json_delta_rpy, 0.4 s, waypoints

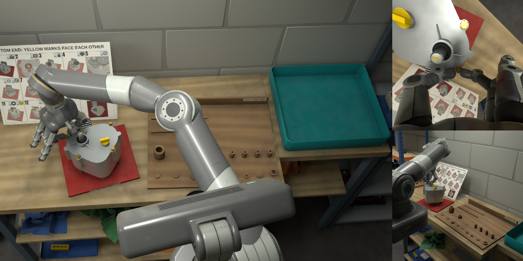R 627 434 166, 0 0 -100, -40 92 0, 8, tips 0 -16 157, 30 104 173, 0 15 160, -30 104 173. Base. Camera -229 240 1441, 52 -15 -84, -21 -98 4

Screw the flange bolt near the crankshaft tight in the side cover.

{"arm": {"position": {"x": -0.7, "y": 0.0, "z": -0.6}, "rotation": {"roll": 0.0, "pitch": 0.1, "yaw": 45.1}, "grip": 0.07, "thumb": {"thumb_x": 0.0, "thumb_y": -2.9, "thumb_z": -0.2}, "index": {"index_x": 0.0, "index_y": 10.6, "index_z": -7.2}, "middle": {"middle_x": 0.0, "middle_y": 0.2, "middle_z": -0.3}, "ring": {"ring_x": 0.0, "ring_y": 13.7, "ring_z": -10.2}}, "base": {"forward": -0.1, "left": 0.0, "turn_left": 0.0}}
